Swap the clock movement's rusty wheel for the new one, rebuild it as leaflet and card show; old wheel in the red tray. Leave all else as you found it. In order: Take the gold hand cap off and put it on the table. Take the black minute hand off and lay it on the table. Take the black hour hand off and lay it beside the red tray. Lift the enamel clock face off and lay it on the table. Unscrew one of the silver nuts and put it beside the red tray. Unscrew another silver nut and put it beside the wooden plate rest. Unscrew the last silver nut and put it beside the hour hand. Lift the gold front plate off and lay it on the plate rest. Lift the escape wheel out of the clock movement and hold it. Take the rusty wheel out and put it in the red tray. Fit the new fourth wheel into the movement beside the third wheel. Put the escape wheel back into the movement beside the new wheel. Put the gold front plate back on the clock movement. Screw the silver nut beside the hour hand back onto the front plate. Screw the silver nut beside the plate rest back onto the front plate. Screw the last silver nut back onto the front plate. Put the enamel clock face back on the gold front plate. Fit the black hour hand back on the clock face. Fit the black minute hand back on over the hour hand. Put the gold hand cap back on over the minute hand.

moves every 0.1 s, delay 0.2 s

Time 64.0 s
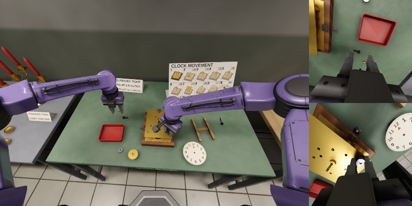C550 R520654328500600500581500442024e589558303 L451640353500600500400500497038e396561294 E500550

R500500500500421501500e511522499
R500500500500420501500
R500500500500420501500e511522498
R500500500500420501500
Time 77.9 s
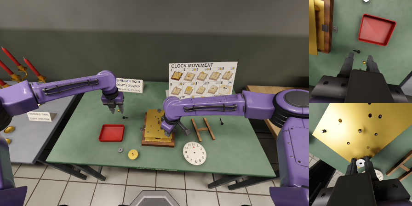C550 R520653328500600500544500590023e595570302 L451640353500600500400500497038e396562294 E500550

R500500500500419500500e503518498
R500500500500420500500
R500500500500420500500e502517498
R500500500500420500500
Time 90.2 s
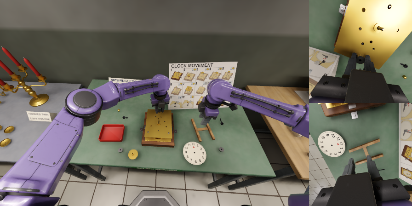C550 R563640339500600500505500600034e621574280 L508654364500600500409500458024e449573309 E500550

L500500500500419500500
L500500500500420500500e509487498
L500500500500420500500
L500500500500420500500e508490498
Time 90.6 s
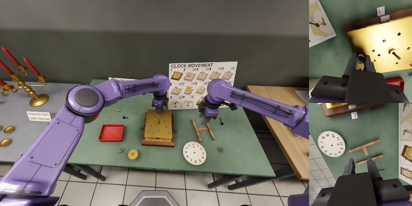C550 R563640339500600500505500600034e621575280 L508653364500600500477500403024e452569308 E500550

L500500500500419500500
L500500500500419500500
L500500500500420500500
L500500500500420500500e512490496
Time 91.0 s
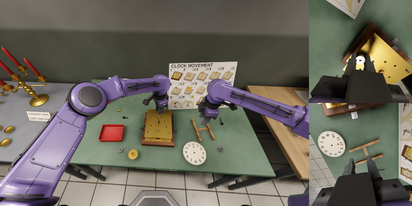C550 R563640339500600500505500600034e621575280 L508654364500600500562500421024e455566307 E500550

L500500500500420500500
L500500500500420500500
L500500500500420500500
L499500500500419500500e512492495
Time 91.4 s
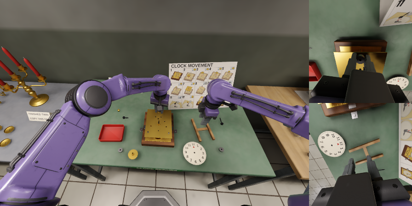C550 R563640339500600500505500600034e621575280 L508653363500600500600500499024e459562306 E500550

L499500500500419500500
L499500501500433500500e504498498
L499500500500457500500
hold
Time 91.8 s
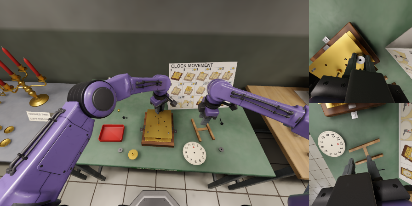C550 R563640339500600500505500600034e621575280 L508654363500600500565500576024e462560304 E500550

hold
hold
hold
L499500500500500500510
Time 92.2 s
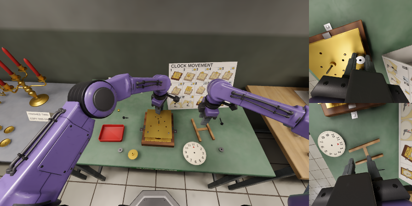C550 R563640339500600500505500600034e621575280 L508653363500600500551500586024e462560304 E500550

hold
hold
hold
L500499500500504500500
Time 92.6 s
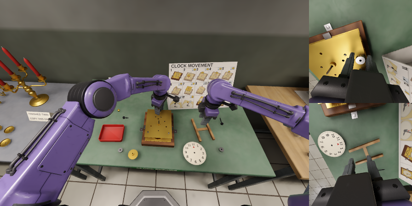C550 R563640339500600500505500600034e621575280 L508654363500600500551500586034e462560304 E500550

L500499500500525500500
L500500500500549500500
L500500500500568500500e488508505
L500500500500576500500
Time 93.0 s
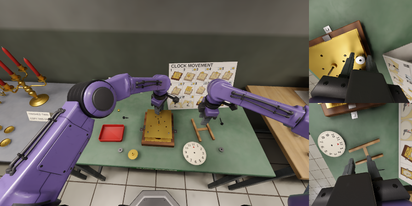C550 R563640339500600500505500600034e621575280 L508653363500600500568500573034e461561305 E500550

L500500500500579500500
L500500500500580500500e486511505
L500500500500580500500
L500500500500580500500
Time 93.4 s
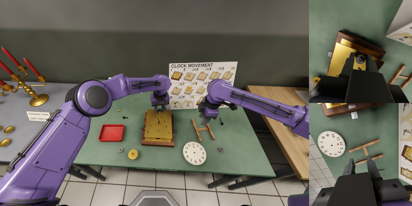C550 R563640339500600500505500600034e621575280 L508653363500600500600500496034e457563306 E500550

L500500500500580500500
L500500500500580500500e488513503
L500499500500580500500
L500500500500580500500
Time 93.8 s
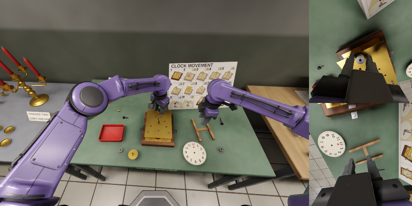C550 R563640339500600500505500600034e621575280 L508653363500600500559500420034e454567308 E500550

L500500500500580500500
L500500500500580500500e492514502
L500500500500581500500
L500500500500581500500
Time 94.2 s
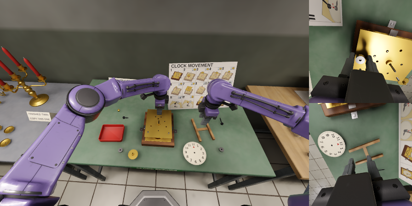C550 R563640339500600500505500600034e621575280 L508653364500600500474500403034e451571308 E500550

L500500500500580499500
L500500500500580499500e493513500
L500500500500580499500
L500500500501580500500
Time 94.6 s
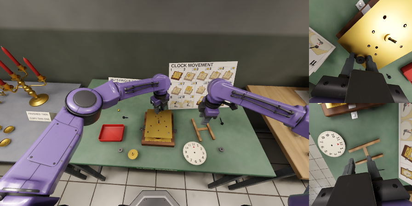C550 R563640339500600500505500600034e621575280 L508653363500600500408500460034e449575309 E500550

L500500500501580500500e495513500
L500500500501576500500
L499500500500556500500
hold
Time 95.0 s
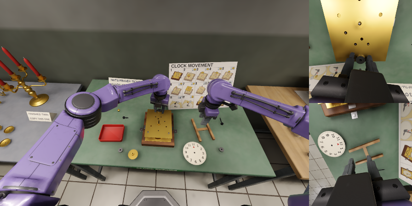C550 R563640339500600500505500600034e621575280 L508653363500600500411500546034e447579309 E500550

hold
hold
hold
L500500500500500500500
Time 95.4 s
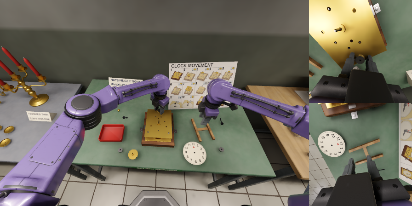C550 R563640339500600500505500600034e621575280 L508653364500600500427500568034e447580309 E500550

hold
hold
L500500500500500500466
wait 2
L500500500
L500500500500487500500
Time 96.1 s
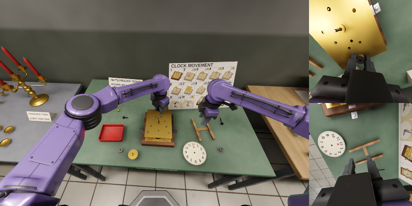C550 R563640339500600500505500600034e621575280 L508653364500600500427500568024e447580309 E500550

L500500500500463500500
L500500500500440500500e502491500
L500500500500427500500
L500500500500422500500e503489500
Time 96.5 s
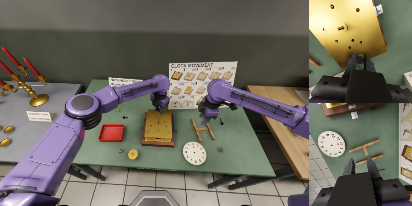C550 R563640339500600500505500600034e621575280 L508653364500600500414500551024e447578309 E500550

L500500500500420500500
L500500500500420500500e504490500
L500500500500420500500
L500500500500420500500
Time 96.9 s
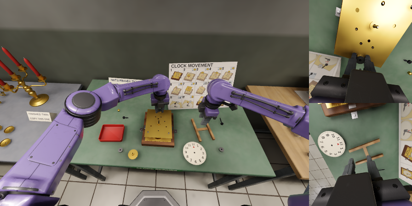C550 R563640339500600500505500600034e621575280 L508653364500600500405500468024e449575309 E500550

L500500500500419500500e506489499
L500500500500419500500
L500500500500420500500
L500500500500420500500
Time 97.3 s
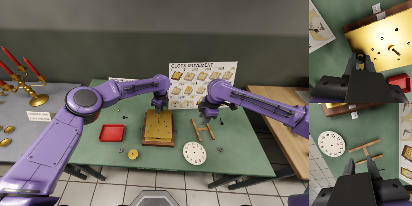C550 R563640339500600500505500600034e621575280 L508653364500600500466500406024e450571309 E500550

L500500500500420500500e508490498
L500500500499419500500
L500500500499419500500
L500500500500420500500
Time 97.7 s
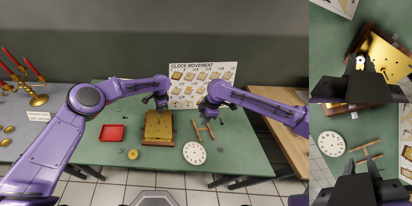C550 R563640339500600500505500600034e621575280 L508653364500600500552500415024e453567308 E500550

L500500500500420500500
L500500500500420500500e511490496
L500500500500419500500
L499500500500420500500
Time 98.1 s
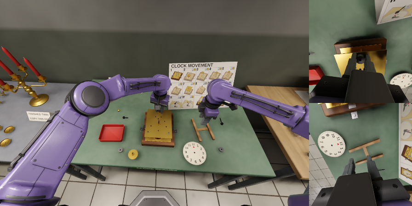C550 R563640339500600500505500600034e621575280 L508653364500600500599500487024e457563306 E500550

L499500500500420500500
L499500500500433500500
L499500500500457500500
L499500500500479500500
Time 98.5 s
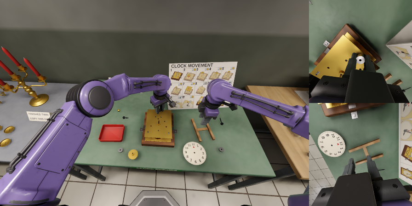C550 R563640339500600500505500600034e621575280 L508653363500600500572500569024e461560305 E500550

hold
hold
hold
L499500500500500500510
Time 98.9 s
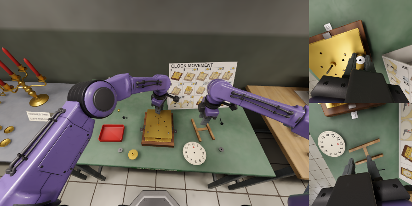C550 R563640339500600500505500600034e621575280 L508653363500600500551500586024e462560304 E500550

hold
hold
hold
L501499500500504500500
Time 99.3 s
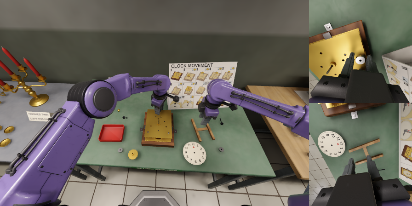C550 R563640339500600500505500600034e621575280 L508653363500600500550500586034e462560304 E500550

L501500500500525500500e493505503
L500500500500549500500
L500500500500568500500
L499500500500576500500
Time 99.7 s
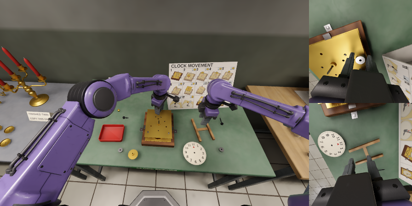C550 R563640339500600500505500600034e621575280 L508653363500600500561500579034e461561305 E500550

L500500500500579500500e486509504
L500500500500580500500
L500500500500580500500
L500500500500580500500e488512504
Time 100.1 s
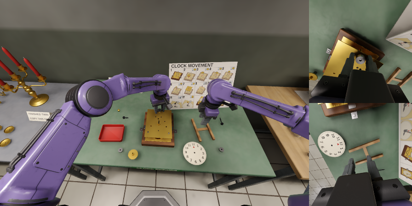C550 R563640339500600500505500600034e621575280 L508653363500600500600500507034e457564306 E500550

L500500500500580500500
L500500500500580500500
L499500500500580500500e491512503
L500500500500580500500
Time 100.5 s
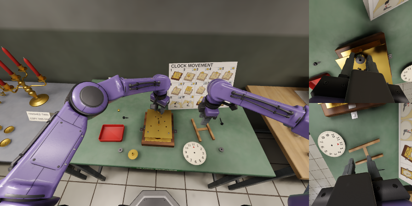C550 R563640339500600500505500600034e621575280 L508653363500600500568500427034e453567308 E500550

L500500500500580500500
L500500500500580500500e490513501
L500500500500580500500
L500500500500580500500
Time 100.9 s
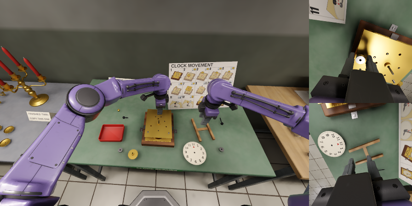C550 R563640339500600500505500600034e621575280 L508653363500600500486500401034e451571308 E500550

L500499500500580499500
L500500500500580499500e493512500
L500500500500580499500
L500500500500580500500e494514499
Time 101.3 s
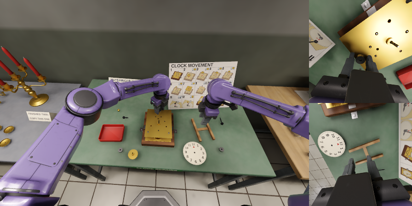C550 R563640339500600500505500600034e621575280 L508653364500600500414500449034e449574309 E500550

L500500500501580500500
L500500500501576500500
L500500500500556500500
hold
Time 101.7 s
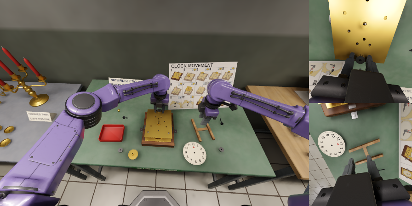C550 R563640339500600500505500600034e621575280 L508653364500600500406500535034e447579309 E500550

hold
hold
hold
hold
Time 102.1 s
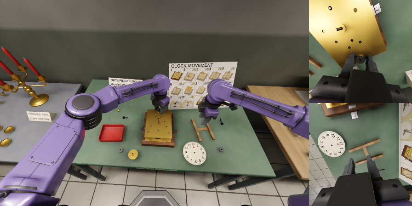C550 R563640339500600500505500600034e621575280 L508653364500600500426500567034e447579309 E500550

L500500500500500500466
hold
hold
hold
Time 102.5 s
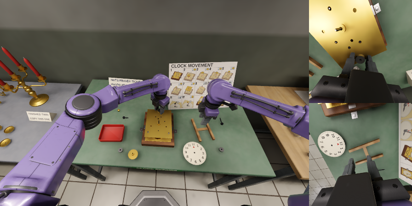C550 R563640339500600500505500600034e621575280 L508653364500600500426500568024e447579309 E500550

L499500500500487500500
L499500500500463500500e499498500
L499500500500441500500
L499500499500427500500
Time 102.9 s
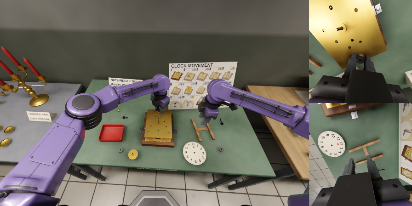C550 R563640339500600500505500600034e621575280 L508653364500600500418500557024e447579309 E500550

L500500499500422500500e502490500
L500500499500420500500
L500500499500420500500
L500500499500420500500e505489500
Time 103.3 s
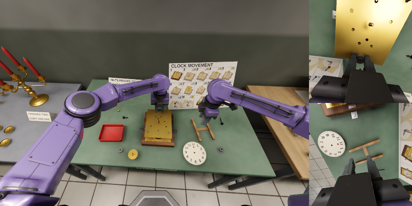C550 R563640339500600500505500600034e621575280 L508653364500600500402500478024e448576309 E500550

L500500499500420500500
L500500500500420500500
L500500500500420500500
L500500500500420500500e508490499
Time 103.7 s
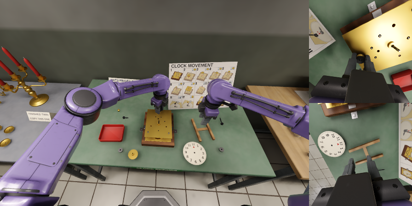C550 R563640339500600500505500600034e621575280 L508653364500600500456500410024e450572309 E500550

L500500500500419500500
L500500500500419500500
L500500500500419500500
L500500500500420500500e510489497
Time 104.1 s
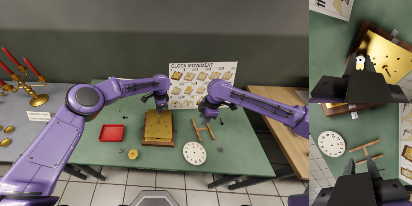C550 R563640339500600500505500600034e621575280 L508653364500600500543500410024e452568308 E500550

L500500500500420500500
L500500500500420500500
L500500501500420500500
L500499501500420500500e511492496
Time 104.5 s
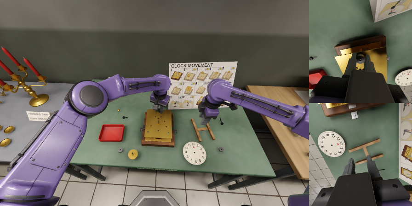C550 R563640339500600500505500600034e621575280 L508653363500600500597500477024e456564307 E500550

L500498501500420500500
L499498501500420500500
L499497500500433500500
L499498500500457500500
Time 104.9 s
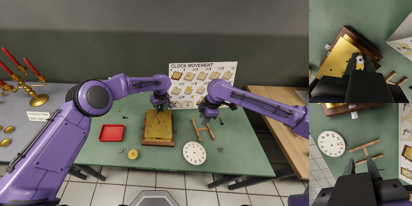C550 R563640339500600500505500600034e621575280 L508653363500600500579500561024e460561305 E500550

L499498500500479500500
hold
hold
hold
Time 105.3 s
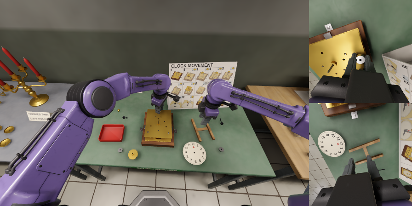C550 R563640339500600500505500600034e621575280 L508652363500600500551500586024e462560304 E500550

L500493500
R498500500 L499486501501502500500
R491500500 L494479502501506500500
R480500501 L487478503500512500500
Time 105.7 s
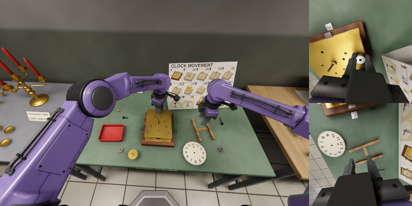C550 R563640339500600500505500600034e621575280 L508651364500600500551500586024e461558304 E500550

R462500502 L473485507499519500500
R445500504 L458495511499524500500
R432499505e461498539 L445503515500529500500e460498508
R425499505e454499541 L438508517500532500500e456503508
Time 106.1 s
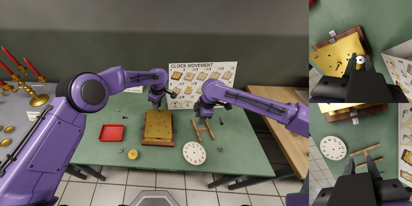C550 R553640340500600500505500600034e616574286 L501645366500600500565500576024e455554305 E500550

R423499504e449500539 L437514517500533500500e455511508
R423500503e446498536 L440522516500534500500
R426500503e444500532 L443531515500534500500
R431501504e444501527 L446537515500534500500
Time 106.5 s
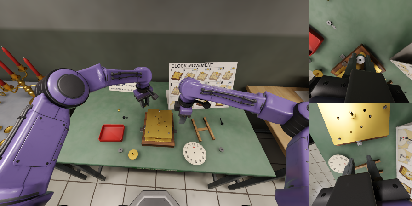C550 R529640341501600499506500600034e601574299 L482649371500600500588500548024e442556307 E500550

R443507503e453504520 L449541514500533501500
R458515502 L454542512501532501500
R476526501 L466540509501526501500
R489533501e487520503 L479536505501519500500
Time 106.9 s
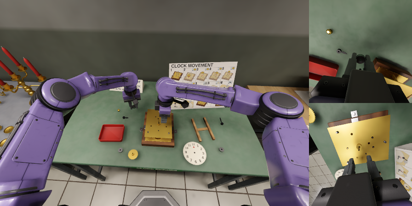C550 R510642342501600499505501600034e584574306 L465662375500600499599500512024e433567309 E500550

R497532500 L491529502500512500500
R500526500 L497520501
R501516500 L499511500
L500505500
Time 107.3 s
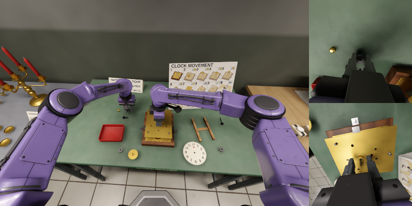C550 R507652342500600500506500600034e580580307 L459672377500600499600500495024e432576309 E500550

hold
hold
R500500500
hold
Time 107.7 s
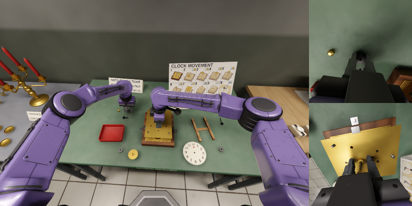C550 R507654342500600500505500600034e581581307 L459673377500600500600500494024e433577309 E500550

R500500500500500500466 L500501500500500500510
hold
hold
hold
R500496500 L500495499
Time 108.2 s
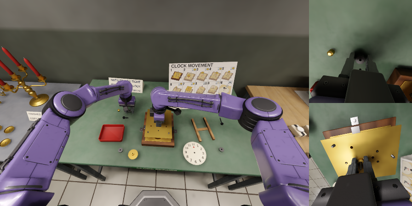C550 R507654342500600500505500600018e581581307 L459674377500600500600500494034e433577309 E500550

R500489500 L500488500500501500500
R500479500 L499478498500512500500
R500468500e504484500 L498467493500530500500
R501461499e504483500 L495462485500549500500
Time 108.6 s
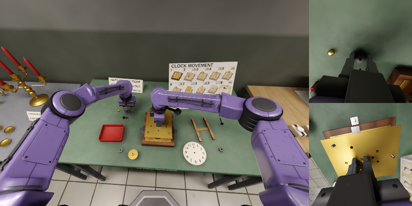C550 R507653342500600500505500600018e581579307 L459672377500600500600500493034e432575308 E500550

R502459500 L493462477500562500500
R511466501500499500500 L491464472500569500500e458472487
R526478502500498500500 L491467469500572500500
R544490503500497500500 L490467469500574500500
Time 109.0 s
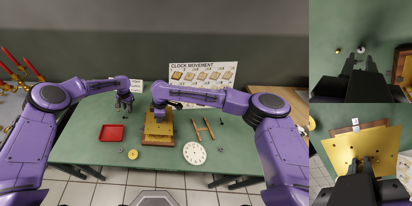C550 R507642342500600500506500600018e583574307 L457660372500600500583500444034e422564306 E500550

R559498505500496500500e546502481 L490467468500574500500e458485480
R569503506500495500500e550507476 L490468468499573500500e460490479
R573506506500495500500e550509472 L490469468499571500500e462495479
R574510506500495500500e548507469 L491472472499562500500
